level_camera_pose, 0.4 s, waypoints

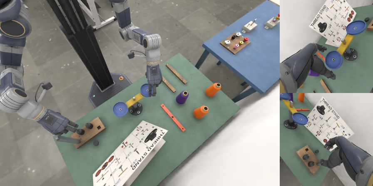R -340 647 124, 0 100 0, 87 0 -50, 46, tips 15 16 124, 24 77 125, 6 77 125, -10 40 66, -22 39 60. L 44 685 344, -4 100 -1, -18 0 98, 96, tips 15 10 124, 24 -104 125, 6 -104 125, -10 -40 64, -21 -39 58. Base. Camera 900, -1 92 40, 100 1 0
R415662281500600500587500450046t500500500i500500500m500500500r500500500l500500500 L511671336496600499482500598096t500500500i500500500m500500500r500500500l500500500 B500500500

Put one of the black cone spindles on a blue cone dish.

R419691288500600500588500453046 L532673352456588483468502595096i500499500r500500502l500500502
